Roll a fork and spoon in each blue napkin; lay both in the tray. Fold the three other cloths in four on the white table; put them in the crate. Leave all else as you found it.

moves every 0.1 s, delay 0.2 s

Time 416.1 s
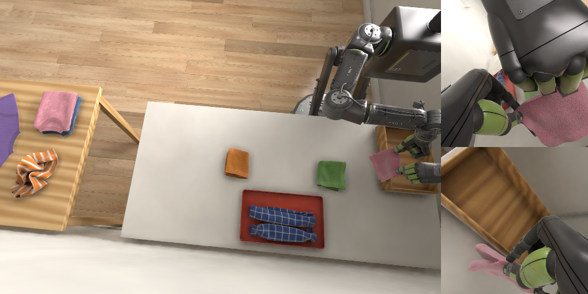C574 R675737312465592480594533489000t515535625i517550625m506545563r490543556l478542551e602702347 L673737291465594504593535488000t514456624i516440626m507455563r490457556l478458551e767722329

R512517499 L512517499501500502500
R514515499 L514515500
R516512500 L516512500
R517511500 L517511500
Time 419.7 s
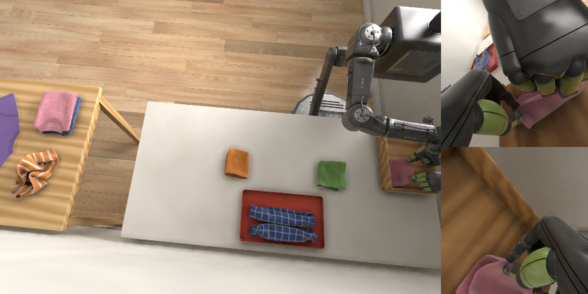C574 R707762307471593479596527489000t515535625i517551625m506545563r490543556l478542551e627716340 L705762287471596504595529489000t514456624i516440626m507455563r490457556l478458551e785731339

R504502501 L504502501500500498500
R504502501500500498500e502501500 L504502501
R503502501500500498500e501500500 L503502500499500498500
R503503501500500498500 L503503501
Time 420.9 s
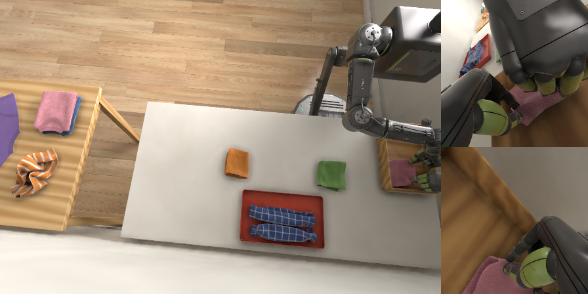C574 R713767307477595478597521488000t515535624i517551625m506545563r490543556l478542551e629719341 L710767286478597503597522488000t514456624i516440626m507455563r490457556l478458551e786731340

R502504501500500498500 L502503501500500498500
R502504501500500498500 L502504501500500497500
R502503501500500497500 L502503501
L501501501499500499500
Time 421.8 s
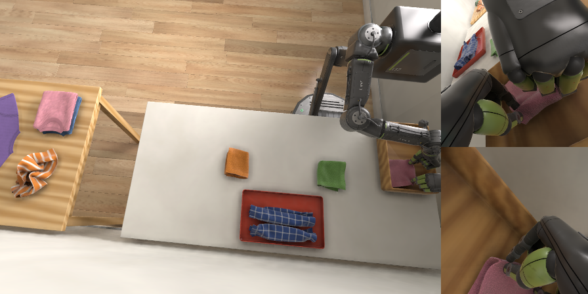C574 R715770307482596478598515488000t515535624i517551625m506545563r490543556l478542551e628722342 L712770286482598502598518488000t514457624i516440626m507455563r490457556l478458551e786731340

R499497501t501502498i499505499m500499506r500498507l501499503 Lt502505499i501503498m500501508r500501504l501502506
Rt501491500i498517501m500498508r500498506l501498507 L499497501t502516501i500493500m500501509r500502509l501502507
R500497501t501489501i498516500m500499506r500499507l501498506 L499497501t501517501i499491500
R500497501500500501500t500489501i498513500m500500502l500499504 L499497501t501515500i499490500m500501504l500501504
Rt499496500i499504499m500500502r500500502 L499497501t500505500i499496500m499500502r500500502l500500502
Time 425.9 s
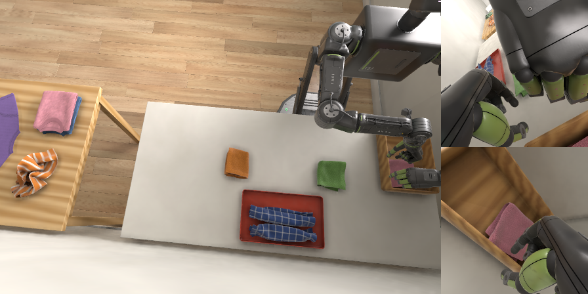C574 R676749310474594478596524488015t515526624i515568625m507544574r490540566l479539559e593710342 L673749288476597503596525488015t515474624i515432625m507457574r490459566l478461560e752724338

B504432500
B504430500
B504428500
B504427500
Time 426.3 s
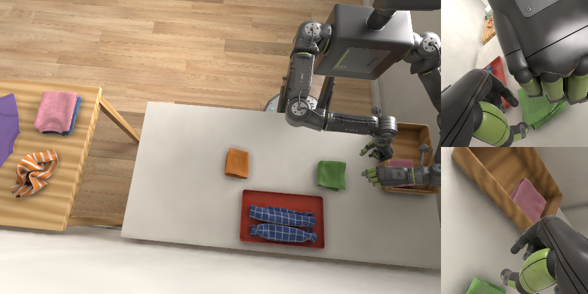C574 R647749312475594478597523488015t515526624i515568625m507544574r490540566l479539559e565710344 L644749291476597503596524488015t515474624i515432625m507457574r490459566l478461560e724724340

B504426500
B504426499
B504428499
B504428500
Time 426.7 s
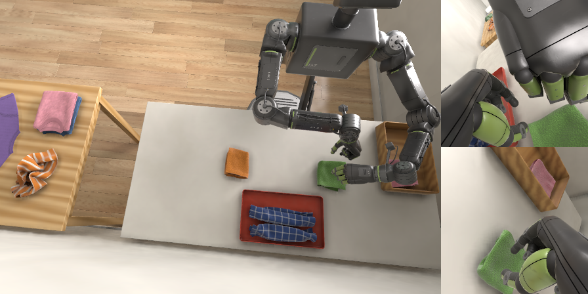C574 R612749315475594478597523488015t515526624i515568625m507544574r490540566l479539559e526710347 L609749293476597503596524488015t515474624i515432625m507457574r490459566l478461560e685724343

L500499501 B504431500
B503434500
B503437500
R500499501 B503441500
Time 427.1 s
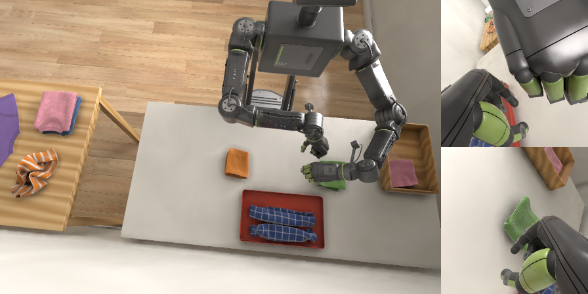C574 R584749317475594478597523488015t515526624i515568625m507544574r490540566l479539559e503710349 L581749295476597503596524488015t515474624i515432625m507457574r490459566l478461560e662724345

B503445500
B503450500
B503455500
B503460500
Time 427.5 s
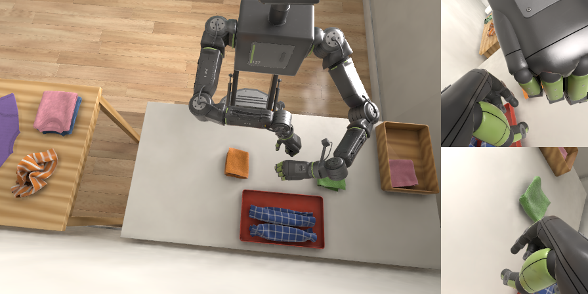C574 R559749319475594478597523488015t515526624i515568625m507544574r490540566l479539559e477710351 L556749297476597503596524488015t515474624i515432625m507457574r490459566l478461560e636724347

B502466500
B501472500
B501479500
B501485500
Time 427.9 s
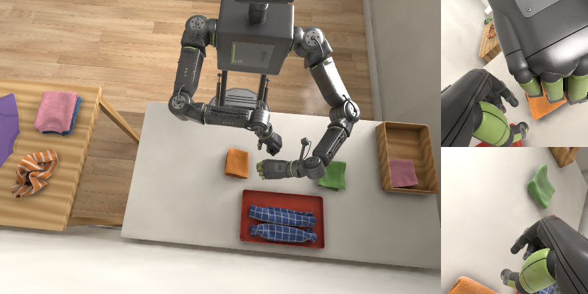C574 R541749320475594478597523488015t515526624i515568625m507544574r490540566l479539559e459710352 L538749298476597503596524488015t515474624i515432625m507457574r490459566l478461560e618724348

B501491500
hold
hold
hold
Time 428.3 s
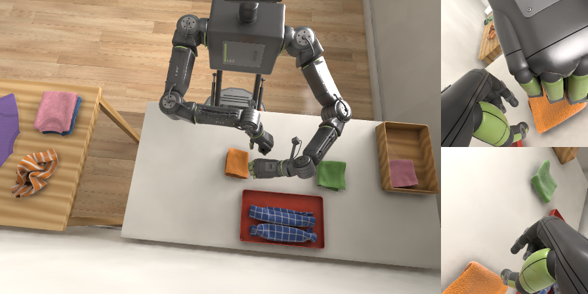C574 R534749321475594478597523488015t515526624i515568625m507544574r490540566l479539559e452710353 L531749299476597503596524488015t515474624i515432625m507457574r490459566l478461560e611724349

hold
hold
hold
R498504501 L498504501
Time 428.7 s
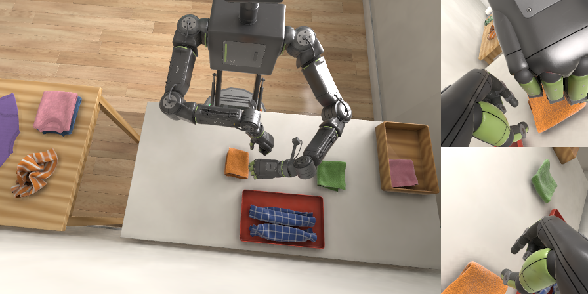C574 R534749321474594478596523488015t515526624i515568625m507544574r490540566l479539559e452710353 L531749299476597503596525488015t515474624i515432625m507457574r490459566l478461560e611724349

R498510500500499501500 L499510500500499501500
R497517499501499502500 L499517500500499502500
R497521499501499503500 L499521500501499503500
R497523500501499503500 L498523500501499503500
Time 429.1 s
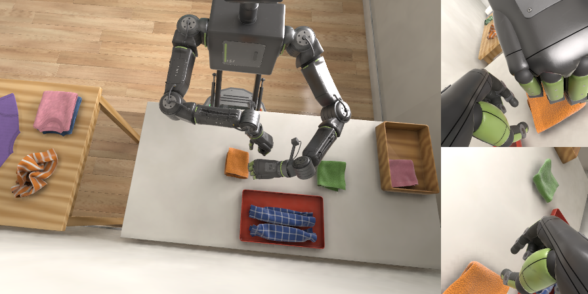C574 R534751321474594478596524489015t515526624i515568625m507544574r490540566l479539559e452711353 L531751299475597503596525488015t515474624i515432625m507457574r490459566l478461560e611725349

R497523499501499503500 L498524500500499503500
R496523499500499502500 L498524501500499502500
R497524500500499501500 L498524501500499502500
R497524500 L498523501
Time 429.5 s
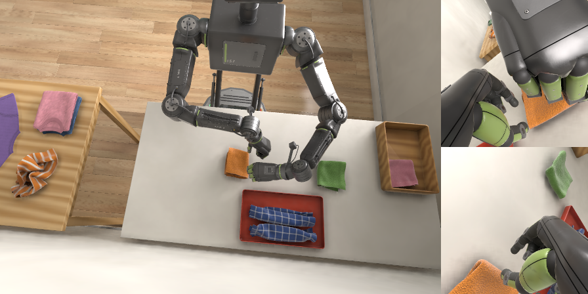C574 R533761320470593480595529490015t515526624i515568625m507544574r490540566l479539559e453715353 L530761298471596504595529490015t515474624i515432625m507457574r490459566l478461560e611731351

R497523500 L498522501
R498518500 L499518501
R498512500 L499513501
R499506501 L499506501
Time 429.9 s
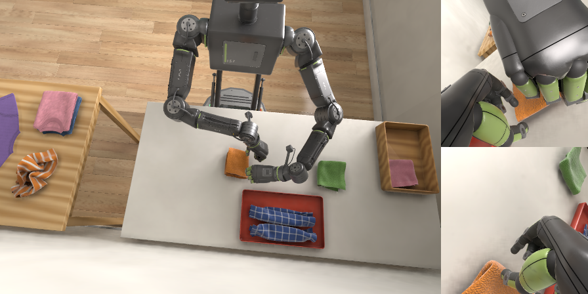C574 R532772319469593480595530491015t515526624i515568625m507544574r490540566l479539559e453721354 L530772298469595504595531491015t515474624i515432625m507457574r490459566l478461560e609736353

L499501501
R497499501 L497499502
R494499501 L494499502e498497497
R492499501 L493499502
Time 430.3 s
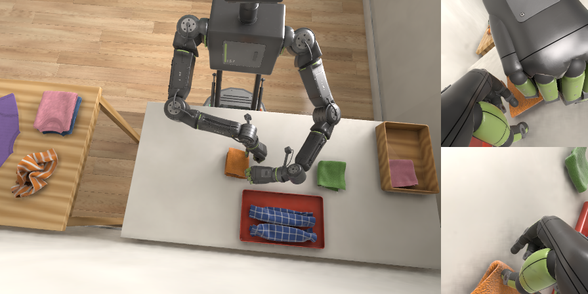C574 R531776319469593480595530491015t515526624i515568625m507544574r490540566l479539559e453723355 L530775298469595504595531491015t515474624i515432625m507457574r490459566l478461560e608738353

R492499502 L493499501
R493499502 L493500502
R493500502 L493500502
R493500502 L493499502
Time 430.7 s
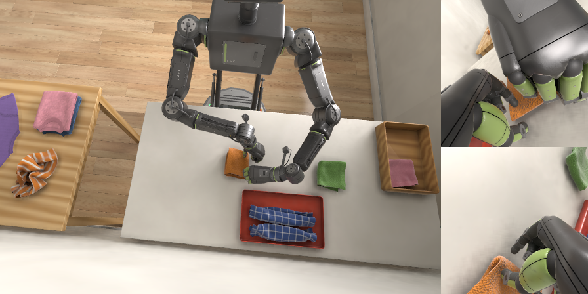C574 R529776319469593479595529491014t515526624i515568625m507544574r490540566l479539559e451723356 L527776298469595504595531491014t515474624i515432625m507457574r490459566l478461560e608737353

R493500502 L493499501
R493499501 L493499501
R492499501 L493500502
R492499502 L493499502
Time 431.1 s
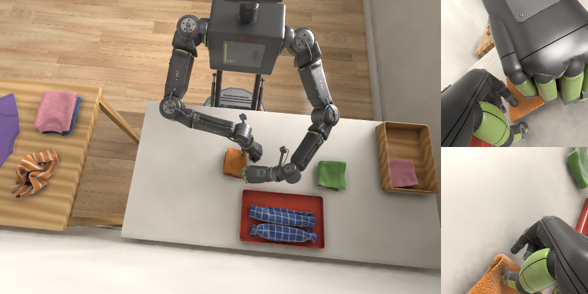C574 R526776320469593480595529491014t515526624i515568625m507544574r490540566l479539559e448723356 L525776299469595504595531491014t515474624i515432625m507457574r490459566l478461560e606737352

R493500502e495496500 L494499502
Re498496499 L496499501
hold
hold
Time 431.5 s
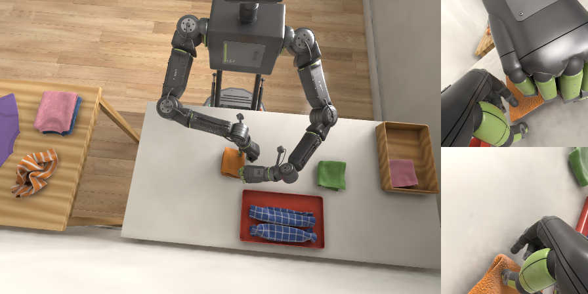C574 R523776320469593479595530491014t515526624i515568625m507544574r490540566l479539559e445722357 L522776299469595504595531491014t515474624i515432625m507457574r490459566l478461560e605738352

hold
R499499501500500501500 L499499501
R498500501 L499500501
R498502500 L498501501
L498502501
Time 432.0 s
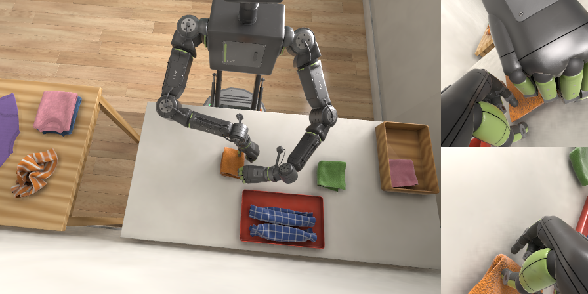C574 R523776320469593480595530491014t515526624i515568625m507544574r490540566l479539559e445722357 L522776299469595504595531491014t515474624i515432625m507457574r490459566l478461560e605738351

R499502500 L498502502
R499502501 L499502502
R498502501 Li500501500
L499502501
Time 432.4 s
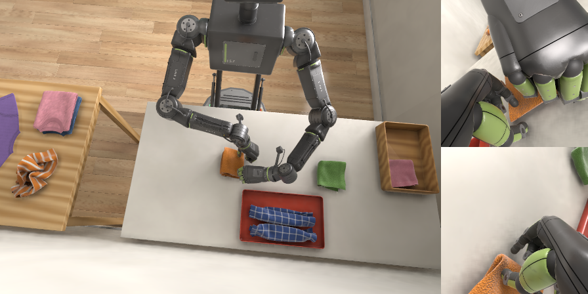C574 R523777320468593480595530491014t515526624i515568625m507544574r490540566l479539559e446723357 L521777299469595504595531491014t515474624i515432625m507457574r490459566l478461560e604738352

hold
Ri500499501
hold
Rt500505500i501496500 Lt500497500i500505500
Ri501494500
Rt500505500i501494500 Lt500497500i500505500
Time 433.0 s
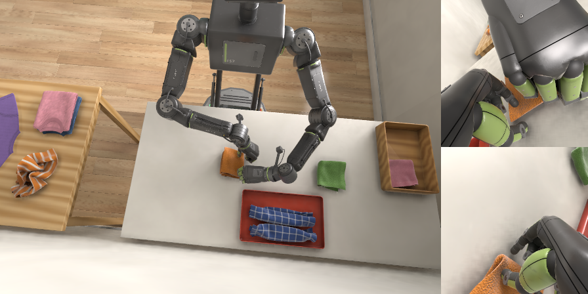C574 R523777320469593479595530491014t515526624i515567626m507544574r490540566l479539559e445723357 L521777299469595503595531491014t515473624i515432625m507457574r490459566l478461560e604738351

Rt500505500i500495500 Lt500497501i501506500
Rt500506500i500494500 Li501506500
Rt500506500i500494500 Lt500497500i501507499
R500501500t500508499i501494500 Lt500495500i501508499
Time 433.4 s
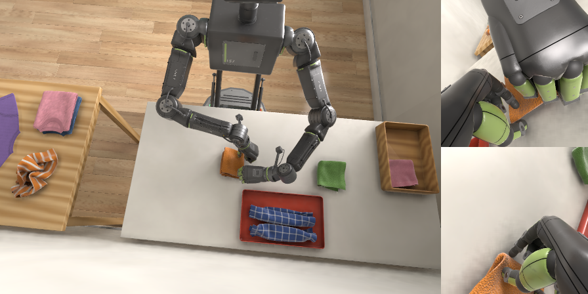C574 R522778320468593480595530491008t515529625i516561626m507544574r490540566l479539559e445723357 L521777299469595504595531491008t515470624i515436626m507457574r490459566l478461560e604739351

Rt500503499i501493499 Lt500495500i501508500
R499502501i501492499 L500502501t499495500i500504500
Ri501492498 Lt499494500i500502499
Ri501493498 Lt500494499
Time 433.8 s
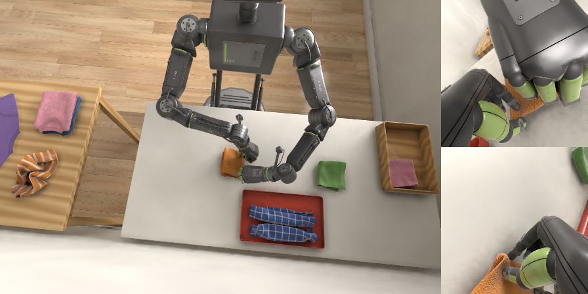C574 R522777319468593480595531491004t515531625i516556626m507544574r490540566l479539559e446723357 L521777299469595504595532491002t516465625i516440627m507457574r490459566l478461560e604739351

Rt501511497i501492497 L500503501t500493499
Rt503525492i504481492m500500497r500500498l500500498 Lt500492499
R498502500t505536485i506472484r500500497l501500497 Lt501494500i501506499
Rt505533485i505475484m500500497 Lt502486495i503518494m500500498r500500499l500500499
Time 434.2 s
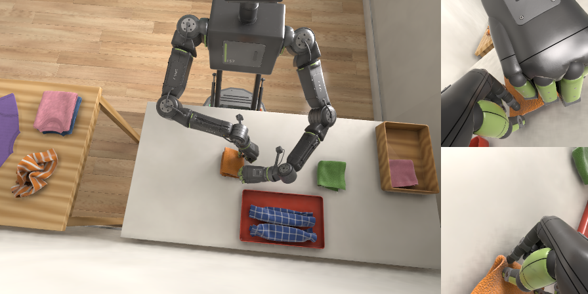C574 R523778320468593479595530491001t514530625i517549625m507544574r490540566l479539559e446723357 L521777299469595504594532491000t515462625i515438627m507457574r490459566l478461560e604739352

Rm500500497r500500497l501501497 Lt503474488i505530488m500500497r500500497l501500497
R498501501t508531486m500500497r500500497 Lt505466482i507536481m500500497
Rt509520491i503486490m500500497l500500498 Li506532483m500500497r500500497l501499497
Rt508517492m500500497r500500497l500500498 Lm500500497r500500497l501500498
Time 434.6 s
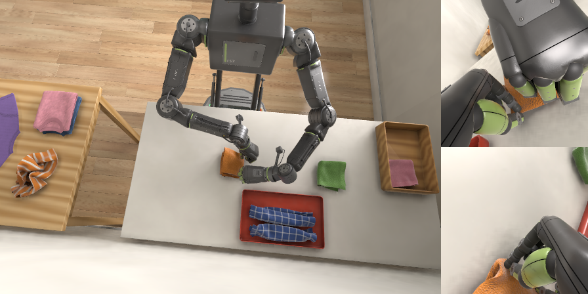C574 R522778319468593480595531491000t510549619i520533618m507544571r490540563l479539556e446723357 L521777299469595503594532491000t515458624i516444626m507457573r490459565l479461559e604739352

Rm500500497l500500498 Lm500500497l500500498
Rm500500497r500501497l500501498 Lm500500497r500500497l500500498
Rm500500497l500501498 Lm500500497l500500498
R499496501m500500497r500501498 L500500502m500500497r500499497l500499498
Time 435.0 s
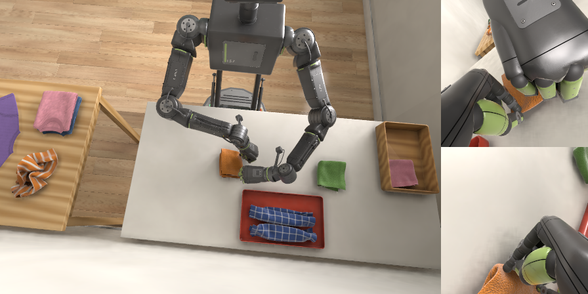C574 R522779319468593480595530491000t509551619i520533618m507544566r490540559l479540553e445723357 L521777299469595503594532491000t515457624i516445626m507456568r490459561l479460555e604739351

R499493501m500501498r500501499l500501499 L500496502m500500497l500499498
R500487501 L499490502m500500497r500499498l500499498
R500483501r499501499 L499484501m500499498
R500480501t509517492r499501499 L499480501r499499499l500499499
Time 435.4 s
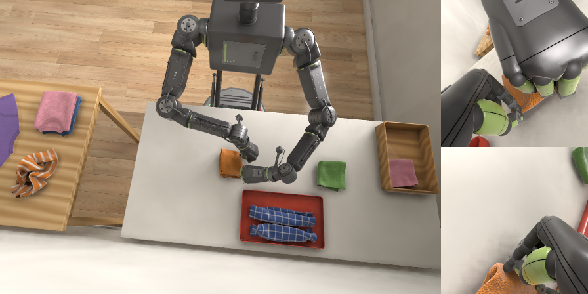C574 R522777319468593480595531491000t509551619i520533618m507545563r490542557l478541551e445722357 L521776299469595504595531491000t515457624i516445626m507456565r490459558l479459552e604738351

R499479501r500501499 L500478501m500499499
R499479502 L500479502r499499499
R499479502r500501500 L500479502r500499499
R500480502 L499479502
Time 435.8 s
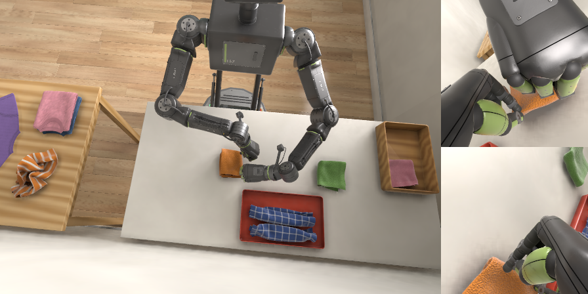C574 R522770319469593480595530491000t509551619i520533618m507545563r490542556l478542551e445719356 L521769299469595504595531491000t515457624i516445626m507455563r490458556l478458551e605736351

R500480502t508511495i502494497m500501498r499501499l500501499 L499480502
R500480502t506504499i500502501m500501497r500501498l500501498 L499480502
R499480503t506496502i500507503r500501498 L499479502e501488495
R499482503t505491504i499512504 L499482502501500500500
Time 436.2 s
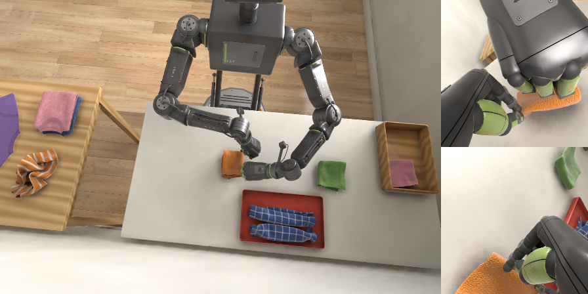C574 R522760320469593480595530491000t509551619i519535619m507546562r490543555l478542550e445714355 L521760300469595504595531491000t515457624i516445626m507455563r490457556l478458551e607732349

R499486502m500499503r500499502l501499502 L499486502
R500492502t505493503i500511504m500498505r500498504l501498504 L500491502
R500496501t504494503m500498506r500498504l501498504
R499498501r500499503
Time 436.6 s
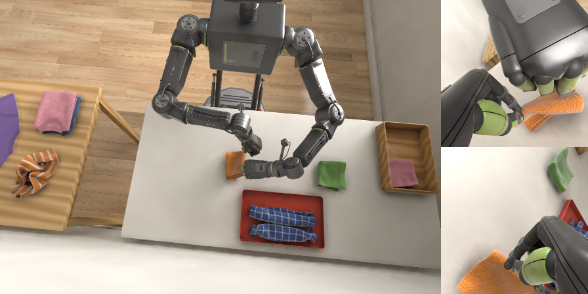C574 R522754321468593480595530491000t509548620i519538619m507546561r490544555l478542550e445711355 L521754300469595504595531491000t515457624i516445626m507455563r490457556l478458551e607729348

Ri501509505m500500503r500500502l500500502 L499499501
hold
Rr500500501
Rt503494502i502506502
R501501501499499501500t502487503i501512504m500500502r500499502l501500501
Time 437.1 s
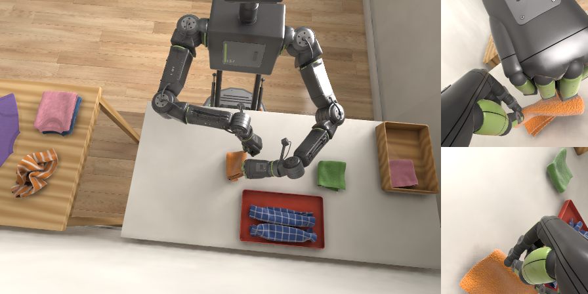C574 R522753321468593480595530491000t509547621i520543622m507544568r490542560l478541554e445711355 L521753300469595505595531491000t515457624i516445626m507455563r490457556l478458551e607728348

R502502502498499502500t501477503i500524505m500499505r500498503l500500502
R502503503498499502500t501474502i499528503m500500506r500499505l500500503
R501502503499500502500t502482500i498522500l500500502
R501503502499500502500i498512499r500500502l500500502
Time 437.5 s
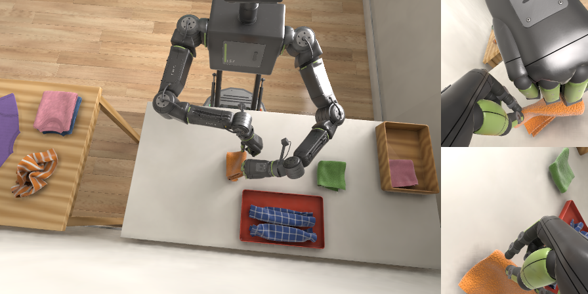C574 R523754321467592478594532492006t510530624i521560626m507543571r490540562l478540556e446711354 L521753300469595505595531491000t515457624i516445626m507455563r490457556l478458551e607728348

R502503502498499503500t502497500i498504499r500500501
R502503503498499503500t502500500i498501499
R502502503498499502500i498500500l501499501
R501503501498499502500i498500500
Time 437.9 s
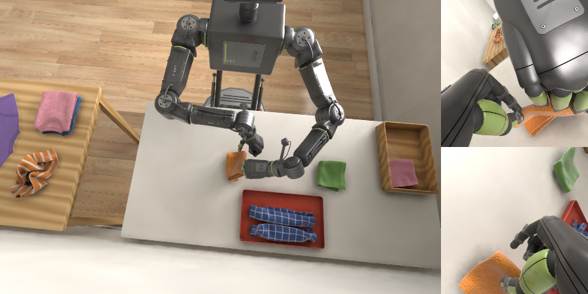C574 R524756321463590476593536492028t512517624i518576625m507544574r490540566l478540558e448711354 L521753300469595505595531491000t515457624i516445626m507455563r490457556l478458551e607728348

R500505500499499503500
R500507499498499505500t501500500
R501509498497499506500i499499500
R501510498497499505500
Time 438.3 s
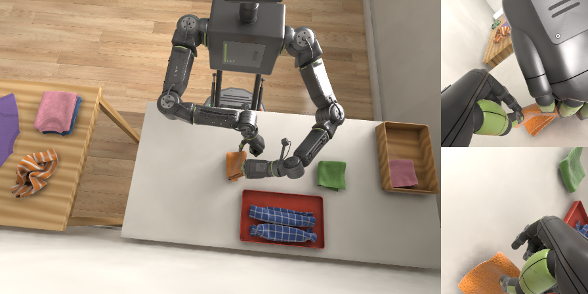C574 R524758321460588474592540492027t514518624i516576625m507544574r490540566l479540559e450711353 L521753300469595504595531491000t515457624i516445626m507455563r490457556l478458551e607728348

R499511498497498505500
R496512497e501501500
R493513496
R493510496
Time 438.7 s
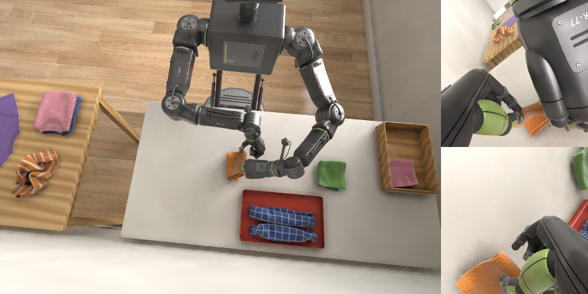C574 R524763319454583469588547493027t514518624i515575625m507544574r490540566l479539559e453711353 L521753300469595504595531491000t515457624i516445626m507455563r490457556l478458551e607728348

R495508498
hold
R499500501
hold
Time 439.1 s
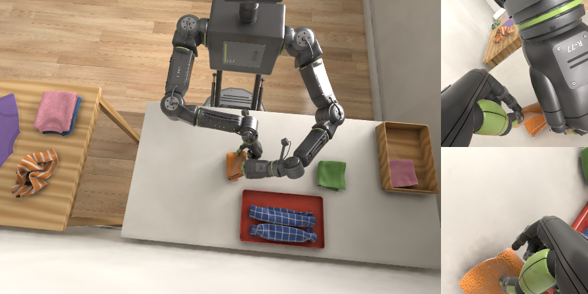C574 R522767318454583469588547493027t514518624i515575625m507544574r490540566l479539559e452713353 L521753300469595505595531491000t515457624i516445626m507455563r490457556l478458551e607728348

hold
Rt501505500i500495500
R499499501501501500500
Ri500495500
R500499501500500500500t500504500i500495500
Ri500495500
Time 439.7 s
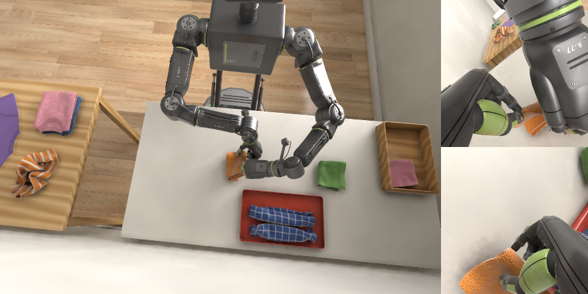C574 R522767318453583470588547492021t515522624i515571625m507544574r490540566l479539559e452713353 L521753300469595504595531491000t515457624i516445626m507455563r490457556l478458551e607728348

R499499501t500503500i500495500
Rt500504500i500495500
Rt500504500i500495500
Rt500504500i500495500
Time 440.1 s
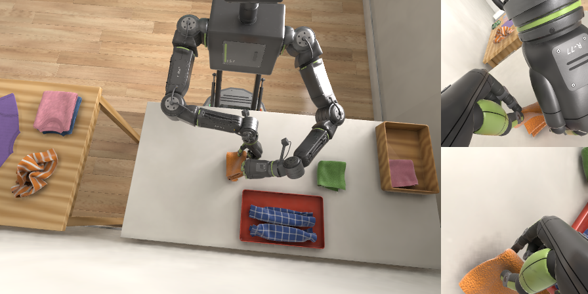C574 R522767318453583470588547492015t515525624i515565625m507544574r490540566l479539559e452713353 L521753300469595504595531491000t515457624i516445626m507455563r490457556l478458551e607728348

Rt500504500i501495500
Rt500504500i501495500
Rt500504500i501494500
Rt500505500i500494500
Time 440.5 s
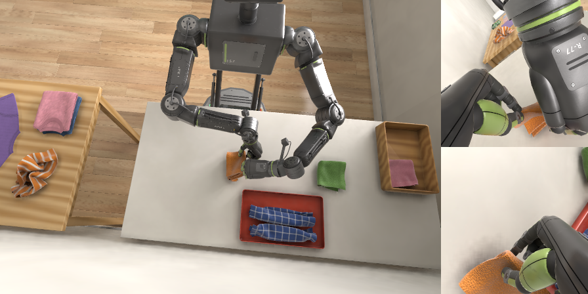C574 R522767318453583470588547492008t515529624i516560626m507544574r490540566l479539559e452713353 L521753300469595505595531491000t515457624i516445626m507455563r490457556l478458551e607728348

Rt500505500i500494500
Rt500507500i501493499
Rt500508499i501492498
Rt500506499i501493498
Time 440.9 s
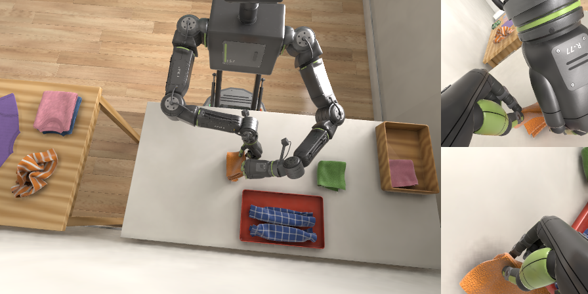C574 R522767318453583470588547492004t515531625i516556627m507544574r490540566l479539559e452713353 L521753300469595505595531491000t515457624i516445626m507455563r490457556l478458551e607728348

Rt501511497i502489497m500500499
Rt502517495i503483494m500500497r500500497l500500498
Rt502521493i504479492
Rm500500497r500500497l501500497
Rm500500497r500500497
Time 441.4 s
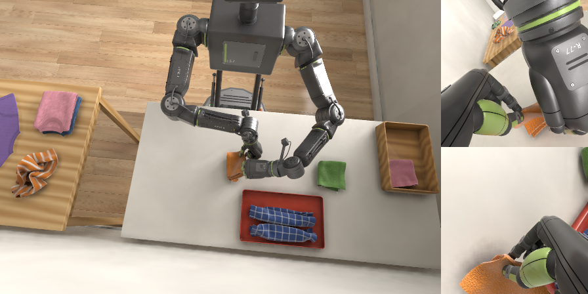C574 R522767318453583470588547492001t515533626i516554626m507544572r490540564l479540558e452713353 L521753300469595505595531491000t515457624i516445626m507455563r490457556l478458551e607728348

Rt502521493m500500497r500500497l501501498
R499498501t502524491i504478490m500500497r500500497l500500498 L498499501t504472486i506530485
R497495502501500499500t502525491i504477490m500500497r500500497l500500498 L496499501499500499500t503475488i505527487
R495492503501501497500m500500497l500500498 L493499501t503476489i505525488
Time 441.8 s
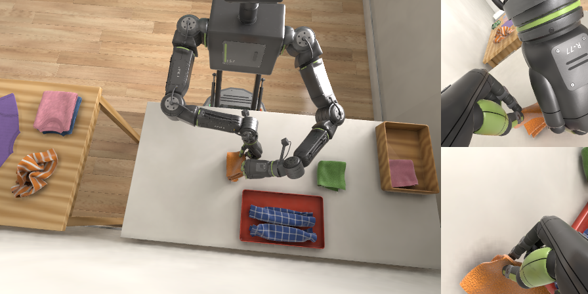C574 R522767318453583470588547492001t515533626i516553626m507544569r490540561l479540555e452713353 L521753300469595505595531491000t515457624i516445626m507455563r490457556l478458551e607728348

R493489504502501496500m500500497r500501498l500501498 L489498502499500499500t503477490i505524489
R491487505503502495500i504476489m500500497l500501498 L487499502500500498500t503478490i504523489
R490486505503502495500t502524491m500501498r499501498 L486499502500500498500t503479491i504523490
R489487505503502495500m500501498l500501499 L486499502499500498500i504521490
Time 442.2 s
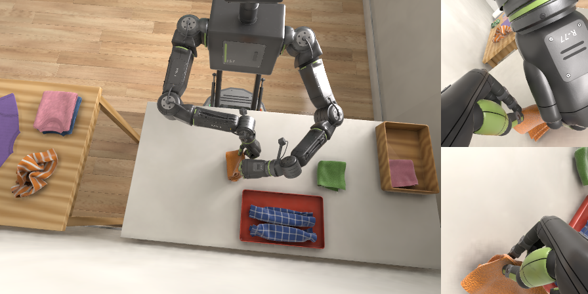C574 R520763319457586473590542492000t515534625i517554626m507544564r491541558l479541552e447712354 L517753300471596504595529491000t515456624i516446625m507455563r490457556l478458551e605728347

R488488505502501494500r500501499 L486499502499500497500t503481492
R486490505502501493500r500502499 L486500501499500496500t503482492i503520491
R484492504502501492500 L486501501499500496500i503519491
R483494503501501492500 L486501502499500496500
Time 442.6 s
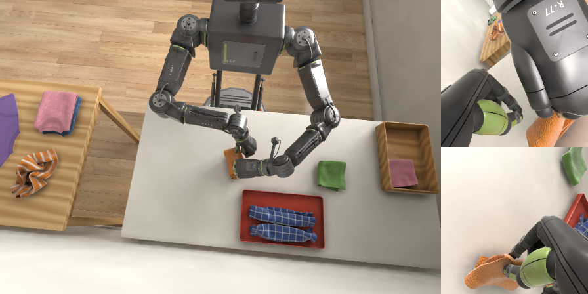C574 R516759321464590476593535492000t514534625i516554626m507545562r490541557l478542551e442712356 L513753301474597503596526491000t513456624i517447625m507455563r490457556l478458551e602727345

R483495503501500492500 L487500502500500496500
R485496503501500493500 L488500502500500496500t503487495i501514494m500499498r500499498l500499499
R488497503500500495500 L490500502t501497498i499504498m500499497l500499498
R492497502500501496500 L493500501499500498500t501499499i499502499m500500501r500500501l501500500
